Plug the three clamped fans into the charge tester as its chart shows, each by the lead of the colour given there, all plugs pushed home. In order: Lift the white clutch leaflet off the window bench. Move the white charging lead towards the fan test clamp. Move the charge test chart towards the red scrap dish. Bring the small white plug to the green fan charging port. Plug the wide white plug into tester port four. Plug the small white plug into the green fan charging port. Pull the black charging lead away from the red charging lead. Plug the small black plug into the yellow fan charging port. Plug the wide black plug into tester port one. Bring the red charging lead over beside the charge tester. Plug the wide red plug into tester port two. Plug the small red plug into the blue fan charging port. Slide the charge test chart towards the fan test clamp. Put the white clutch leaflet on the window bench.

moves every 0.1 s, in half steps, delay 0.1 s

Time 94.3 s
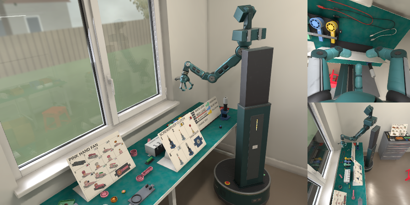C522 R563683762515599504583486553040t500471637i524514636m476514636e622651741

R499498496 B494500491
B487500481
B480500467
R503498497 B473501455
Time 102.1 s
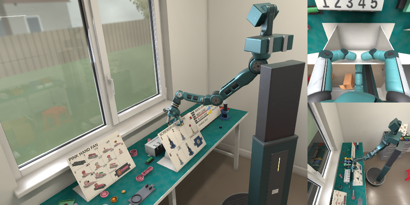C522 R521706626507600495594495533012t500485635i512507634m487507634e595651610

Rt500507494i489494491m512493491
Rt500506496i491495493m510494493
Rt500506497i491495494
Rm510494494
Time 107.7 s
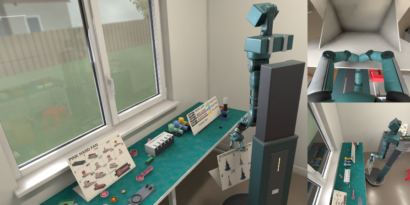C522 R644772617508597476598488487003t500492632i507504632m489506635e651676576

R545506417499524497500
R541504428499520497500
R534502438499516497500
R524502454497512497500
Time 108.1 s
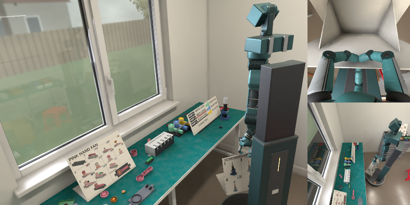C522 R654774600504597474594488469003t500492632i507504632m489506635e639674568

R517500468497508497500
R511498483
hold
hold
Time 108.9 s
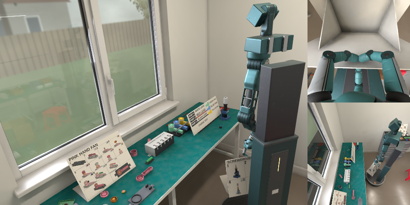C522 R658775593504596473592486463003t500492632i507504632m489506635e632673572

R500530500e499534502
R500540500e501540503
R500548500e504544506
R500548500e505542504
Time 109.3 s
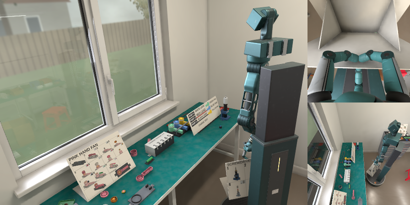C522 R658781592503596473592486463003t500492632i507504632m489506635e633680572

R500542500e501540503
R500534500e498538499
R499536502e498538499
R500536500e498540499
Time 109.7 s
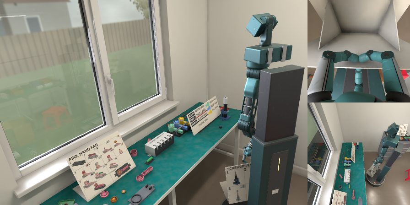C522 R658791592504596473592486463003t500492632i507504632m489506635e633688573

R500538500e497540501
R500540500e499540502
R500538500e500540500
R500536500e498540499
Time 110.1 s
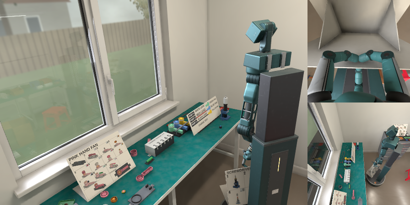C522 R658800592503596473592486463003t500492632i507504632m489506635e633697573

R500536500e498540499
R498536499e498540499
R498536499e498540499
R500538500e500540500
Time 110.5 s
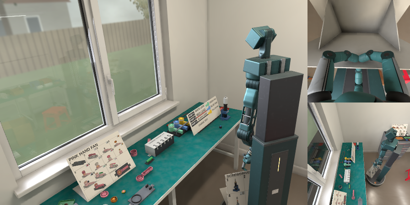C522 R658808592504596473592486463003t500492632i507504632m489506635e633706572

R500538500e499540502
R500534500e498540499
R500526500e493538495
R500516500e493526495
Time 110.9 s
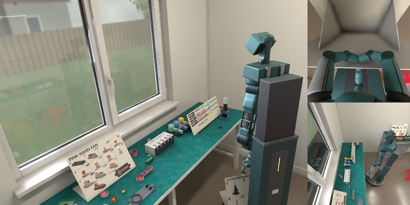C522 R658817592503596473592486463003t500492632i507504632m489506635e633714572

hold
hold
hold
hold
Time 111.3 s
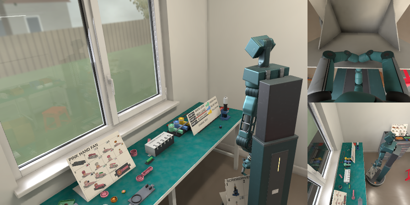C522 R657819592503596473592486463003t500492632i507504632m489506635e632718572

hold
R500502500
R500506500
R501514498499502502500
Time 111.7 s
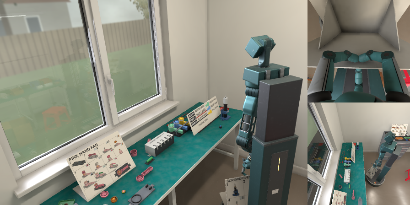C522 R658819592504596473592486463003t500492632i507504632m489506635e632718572

R501520496
R501522496500500500500
R503522499
R502522507
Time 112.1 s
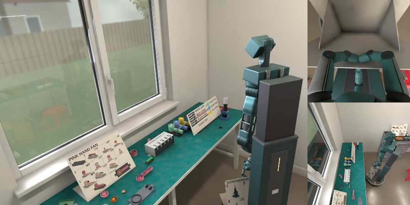C522 R658823592503596473592487463003t500492632i507504632m489506635e634718574

R500520517
R499518532
R496514539
R494512543
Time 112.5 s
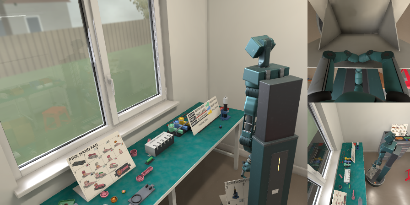C522 R658828595503596473592487463003t500492632i507504632m489506635e640720576

R494514545
R494516543
R493516540
R495516536
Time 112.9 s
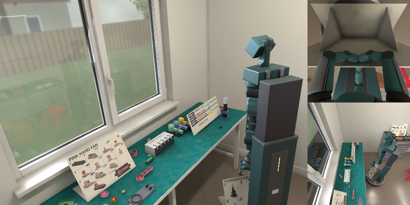C522 R657831605503596472592486463003t500492632i507504633m489506634e648721582

R496514533
R497510525
R498506516
hold
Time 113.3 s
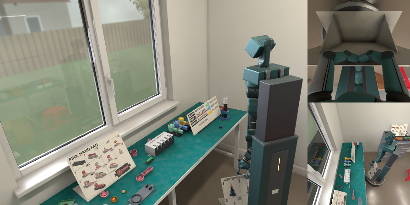C522 R656834612503596472592486463003t500492633i507504633m489507634e653721590

R501502503
hold
hold
Rt500504496
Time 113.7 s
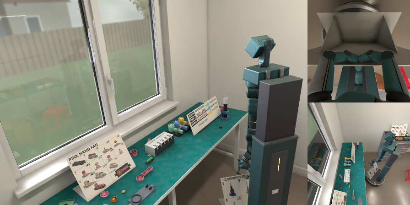C522 R655835612503596472592486463003t500492633i507504633m488507634e654721591

Rt500499499i497498496m508495494
Rt500488502i508505501m497502499
R500500500503500499500t500481505i517510504m488507502
R499498502t500481504i518510504m486508503
R499494502t500489502i513508503
R499484508t500497500i505503501m495503501
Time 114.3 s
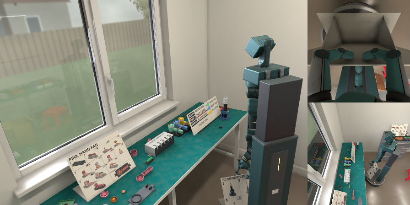C522 R656835613504596473592486463031t500475637i520511636m480511635e654721590

R499476515t500497499i497498500m503498500
R496468522502498501500t500503500
R497460529502494501500t500507500
R502462533503486499500t500501500i496498499m504498499
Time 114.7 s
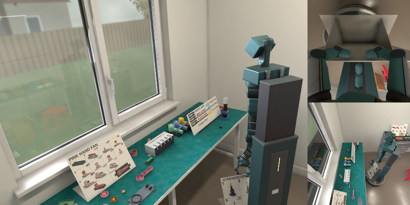C522 R655830616504596474592487463037t500470636i522513636m478513636e652721586

R508468540507474498500t500503497i491495496m509495496
R512476546511456500500t500503500i499499500m501499500
R517482551515440501500t500505499i496498498m504498498
R517484556516432502500t500500501i503502502m497502502
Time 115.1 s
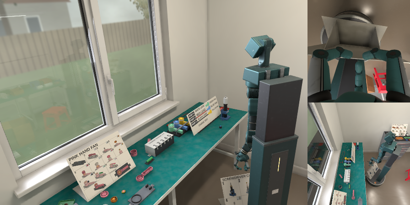C522 R657823624509598480598487482024t500476635i516509634m484509634e652721586

R515482555516430502500t500500501
R513478554516428502500t500500501
R512476552516430504500
R511474549516430504500
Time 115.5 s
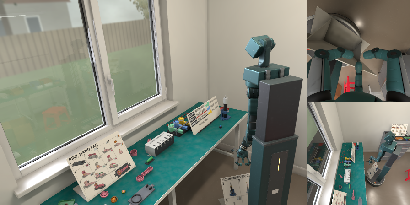C522 R660819635513599496596488526027t500477636i518510636m482510636e654721592

R508472546516430504500
R509466542516428504500
R510462536515428501500
R512458530513430499500
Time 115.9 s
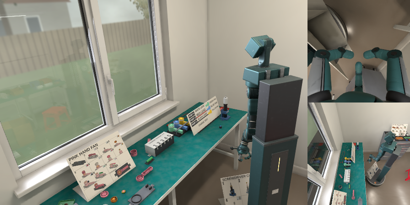C522 R662812648506599516565484574027t500478636i519511636m481511636e654721596

R513454527511430498500
R515450521511432498500
R514448518510434497500
R513444516508434495500
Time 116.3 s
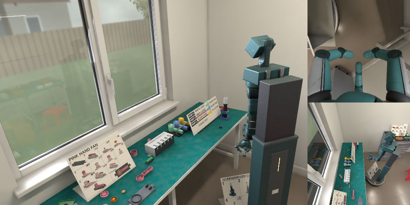C522 R665802654495596526519475595027t500478636i519511636m481511636e654721595

R512442518507434492500
R508440518507434492500
R502438522505434491500
R495438530504432489500
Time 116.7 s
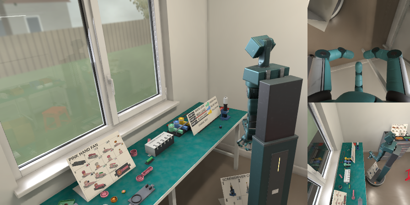C522 R668789658486595527470470591027t500478636i519511636m481511636e654721595

R486438537504430489500
R476436544502428488500
R467436552502428488500
R455440556502428490500
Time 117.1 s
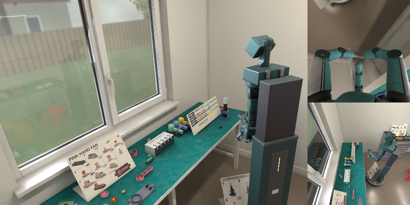C522 R665775665482596521427472562027t500478636i519511636m481511636e653720599

R445442558500430489500
R436442561501432487500
R428442558500434489500
R422444553500436489500
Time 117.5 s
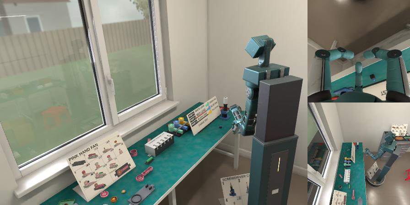C522 R655764676481597512405479522027t500478636i519511636m481511636e650718610

R418444552500438489500
R414444546501440487500
R410444540501442487500
R405444534501446487500
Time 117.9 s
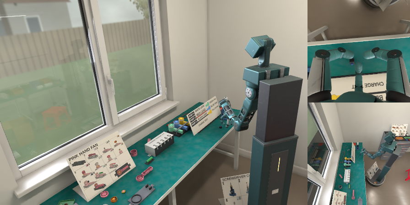C522 R638751687486599504404488475027t500478636i519511636m481511636e642713621

R408444529502448488500
R414448523502454490500
R427454517501460492500
R449468510500472494500
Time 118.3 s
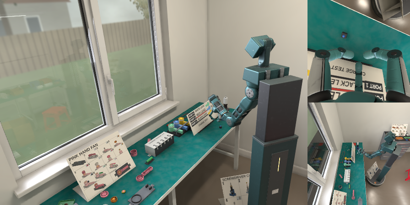C522 R618739695496600501421497438027t500478636i519511636m481511636e631707629

R468480505501484496500
R486490503501492498500
R496498500
hold
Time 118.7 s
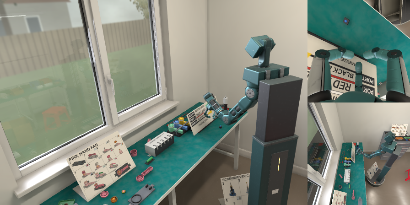C522 R608733697501600501434501424027t500478636i519511636m481511636e626704631

hold
hold
R500492500e500494500
R500478500e500480500
R500464500e500466500
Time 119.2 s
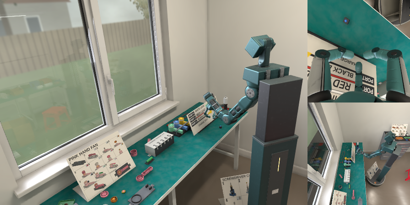C522 R608732696500600501434501424027t500478636i519511636m481511636e626703631

R500454500e500458500
R500448500e499456502
R500452500e499458502
R500460500e500460500
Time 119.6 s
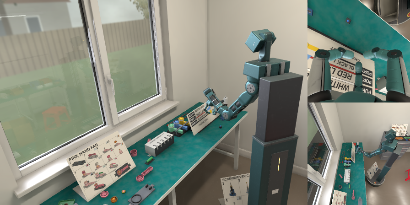C522 R608721697500600501434501424027t500478636i519511636m481511636e626695632

R500464500e501460498
R500460500e501458498
R502458501e500458500
R502456501e500458500
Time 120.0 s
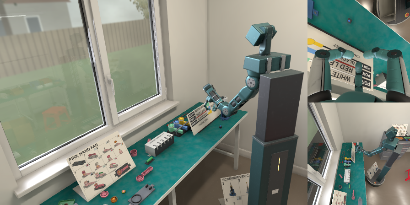C522 R608714697500600501434501424027t500478636i519511636m481511636e626686632

R500458500e500458500
R500462500e501460498
R500472500e502464494
R500486500e502478494
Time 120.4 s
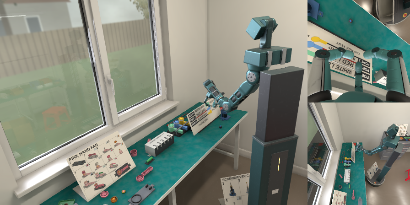C522 R608704697500600501434501424027t500478636i519511636m481511636e626677632

hold
hold
hold
hold
R498498499 B502500499
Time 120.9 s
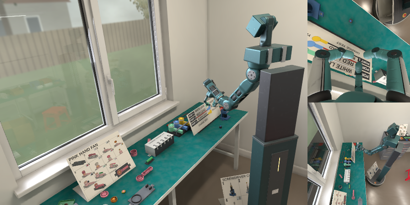C522 R608703697500600501434501424027t500478636i519511636m481511636e626674631

B507500499
B517500501
B528500505
B538501511
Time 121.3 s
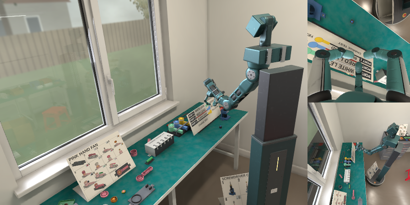C522 R609702698500600501433501425027t500478636i519511636m481511636e626674635

B547501512
B554502510
B560502509
B563502507
